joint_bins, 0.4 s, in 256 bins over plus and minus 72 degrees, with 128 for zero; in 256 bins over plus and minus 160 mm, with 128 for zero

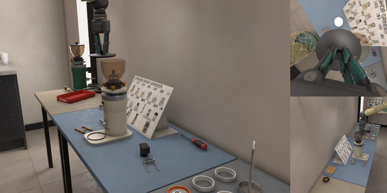R joints 166 6 -15 102 -2 -62 138, 659 -398 468, 1 0 -100, 46 -89 1, 20. Torso joints 606. Base. Camera -243 -1423 594, 74 61 -27, 64 -77 -1

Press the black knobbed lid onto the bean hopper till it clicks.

128 128 128 127 128 128 128 0 128 128 128 128
